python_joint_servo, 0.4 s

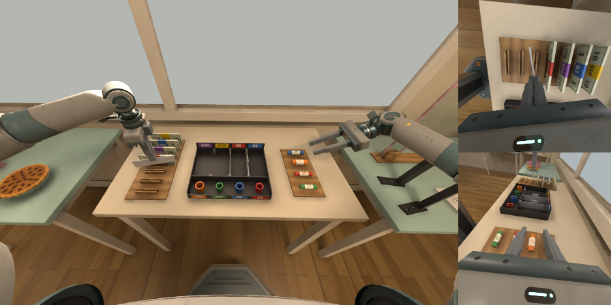R joints 60 65 -64 77 -41 79 -89, 600 -365 121, 1 87 -50, 100 -1 0, 44. L joints 83 56 -80 114 88 -95 -21, 548 313 117, 0 0 -100, 98 21 0, 2. Torso joints 679. Base. Head 0 47. Camera 135 -1 585, 68 0 -73, 0 -100 0
right.servo_j([1.052, 1.133, -1.123, 1.348, -0.717, 1.371, -1.547])
right.gripper.move(0.044)
left.servo_j([1.449, 0.980, -1.401, 1.984, 1.532, -1.660, -0.367])
left.gripper.move(0.002)
torso.move(0.679)
base.move(0.000, 0.000, 0.000)
head.move(0.002, 0.814)

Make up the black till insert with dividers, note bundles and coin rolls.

right.servo_j([1.052, 1.133, -1.123, 1.347, -0.717, 1.371, -1.548])
left.servo_j([1.476, 0.857, -1.386, 1.977, 1.554, -1.700, 0.108])
left.gripper.move(0.000)
